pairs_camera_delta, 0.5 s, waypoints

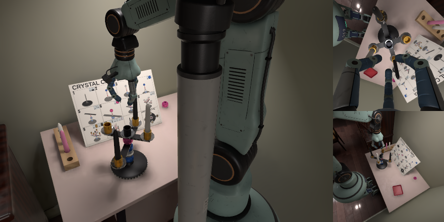R -138 -45 737, -8 80 60, -55 -54 64, 35, tips 0 -25 146, 22 13 147, -22 13 146. Base. Camera 769, 7 -80 -59

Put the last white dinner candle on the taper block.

position x=+75 y=-3 z=-13 rotation rx=-0.2 ry=+2.2 rz=+0.9 grip=+1 thumb thumb_x=+0 thumb_y=+0 thumb_z=+0 index index_x=+0 index_y=+0 index_z=+0 middle middle_x=+0 middle_y=+0 middle_z=+0 | base forward=+0 left=+0 turn_left=+0.0
